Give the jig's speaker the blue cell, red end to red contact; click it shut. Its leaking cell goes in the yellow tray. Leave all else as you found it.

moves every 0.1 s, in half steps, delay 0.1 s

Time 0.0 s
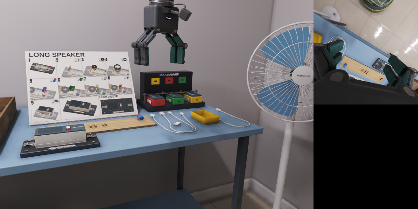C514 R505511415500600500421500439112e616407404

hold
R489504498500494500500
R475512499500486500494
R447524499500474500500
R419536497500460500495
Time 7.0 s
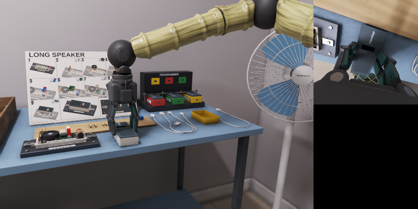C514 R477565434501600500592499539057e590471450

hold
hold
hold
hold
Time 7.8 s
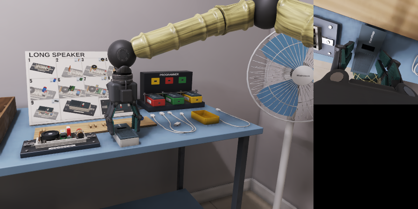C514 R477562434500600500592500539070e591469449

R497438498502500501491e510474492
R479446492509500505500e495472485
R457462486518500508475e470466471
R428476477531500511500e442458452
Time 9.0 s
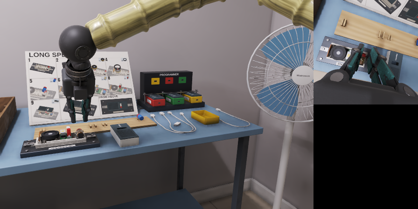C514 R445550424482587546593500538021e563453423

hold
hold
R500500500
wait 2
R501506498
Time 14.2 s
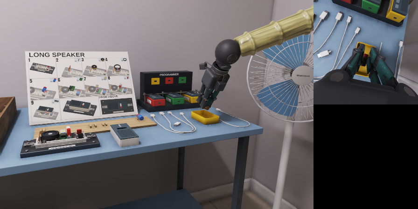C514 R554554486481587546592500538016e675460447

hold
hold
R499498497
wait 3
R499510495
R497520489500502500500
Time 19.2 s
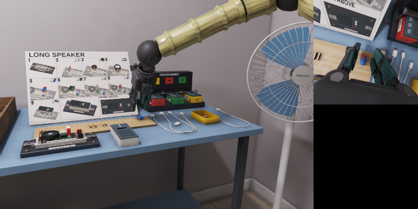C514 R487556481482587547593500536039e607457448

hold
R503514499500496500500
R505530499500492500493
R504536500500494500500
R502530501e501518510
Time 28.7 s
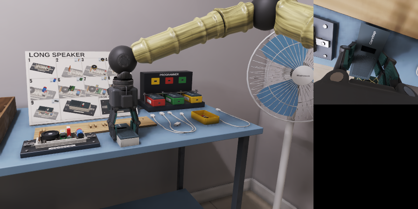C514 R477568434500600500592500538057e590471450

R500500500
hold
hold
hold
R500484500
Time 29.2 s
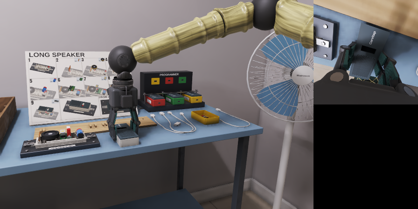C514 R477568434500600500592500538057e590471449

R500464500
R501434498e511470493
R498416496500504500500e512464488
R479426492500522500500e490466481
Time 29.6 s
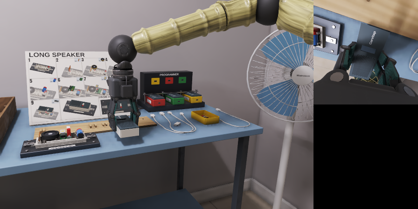C514 R477555433500600500593500537057e592465448

R461454484501540498500e465474473
R445480479501552498500
R440496476500560500500
R438500475499564502500
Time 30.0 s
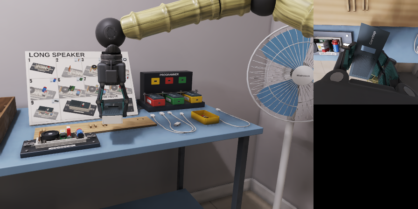C514 R466549429501600500600499500057e581460441

R438500475502564501500e439492462
R437498477502564501500
R437500477500564500500
R438500475499566502500
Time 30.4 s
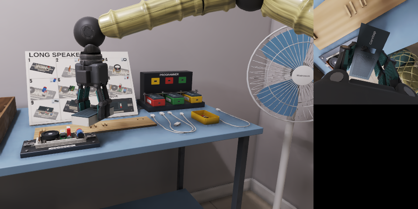C514 R453549424501600500588499453057e567459431

R438500475502564501500e443500455
R438500475502564501500e441506454
R440502476502562501500e444506453
R448504481502552501500
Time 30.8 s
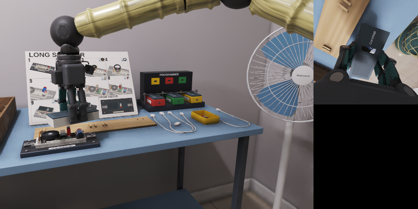C514 R439549419501600500555500417057e554460421

R462510485499540502500
R479516492499524502500
R494516499
R499510497
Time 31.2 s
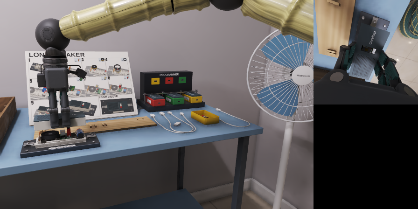C514 R433552417500600500538500407057e549462417

hold
R500502500
hold
R500500500
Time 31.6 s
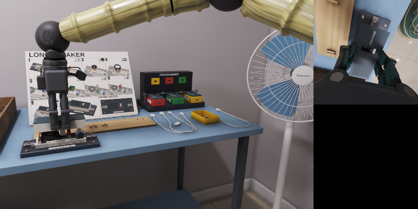C514 R433553417500600500538500407057e548462417

hold
hold
R501502498
R503508499
R503516499
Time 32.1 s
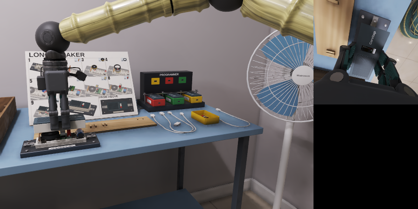C514 R433554417500600500538500408057e549462417

R500522500
R500524500
R500522500
R500518500
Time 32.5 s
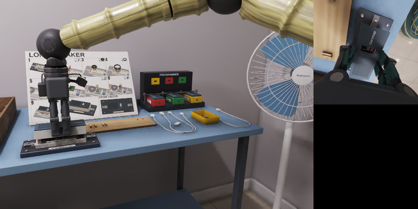C514 R434558417500600500538500408057e548464417

R498514499
R498516499
R498520499
R500524500e497516505
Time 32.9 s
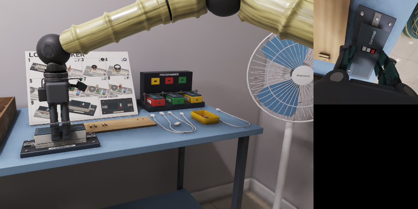C514 R433561417500600500538500408057e547465417

R500530500e498518508
R500532500e497514505
R500528500e498510503
R500522500e500508504
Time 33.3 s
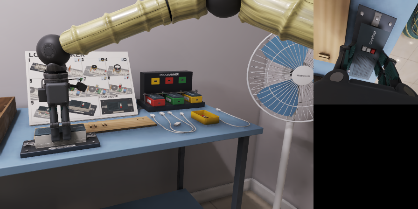C514 R433561417500600500538500408057e547466417

R500512500e501504503
R500504500e502500501
R500496500e502498501
R500494500e502498501
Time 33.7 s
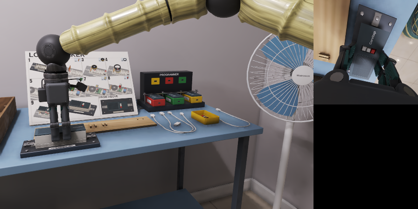C514 R433561417500600500538500408057e547466417

Re500498500
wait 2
R500496500
R500498500500500500515
hold
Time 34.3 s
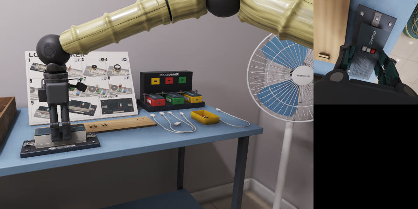C514 R433561417500600500538500408057e547465417

hold
hold
R501500498500500500505
R501488498
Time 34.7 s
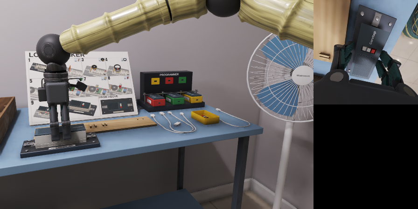C514 R433561417500600500538500408075e547465417

R500472500500500500514
R500446500
R500426500500500500519e513472494
R501416498e513470494
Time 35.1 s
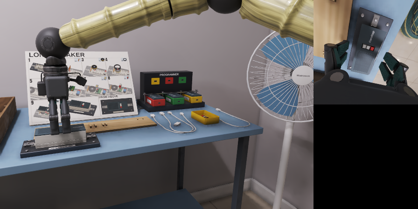C514 R433553417500600500538500407094e549460416

R501420498500500500510e511468490
R500440500e507478492
R498464499
R499484502
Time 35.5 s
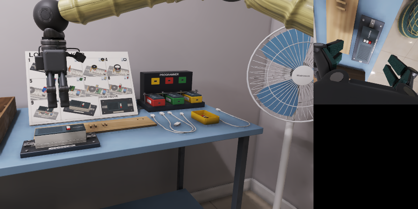C514 R433537417500600500538500407111e551455414

R500496500
hold
hold
hold
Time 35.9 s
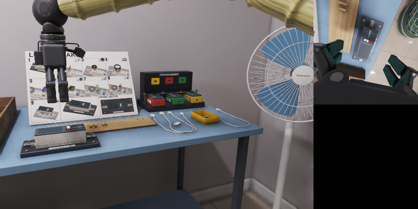C514 R433536417500600500538500407111e551455414

hold
hold
hold
hold
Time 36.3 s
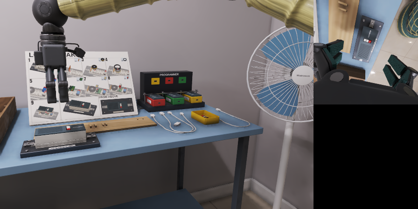C514 R433536417500600500538500407111e551455414

hold
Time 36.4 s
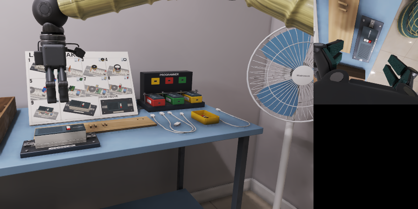C514 R433536417500600500538500407111e551455414

hold
hold
hold
hold
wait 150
done
